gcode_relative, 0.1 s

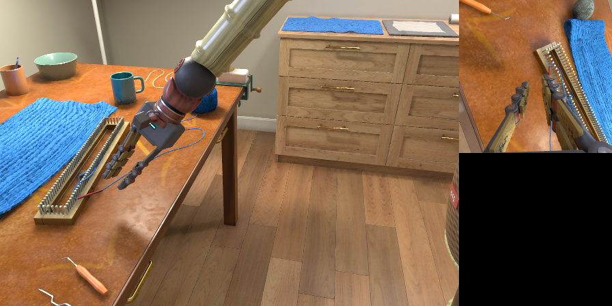R 898 96 84, 59 24 -77, 80 -29 53, 24. Camera 482 753 567, 21 -84 -50, -97 -24 -2

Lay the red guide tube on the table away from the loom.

G91 G1 X10.8 Y-1.8 Z-4.8 A-1.1 B-3.0 C-2.3 S24.3
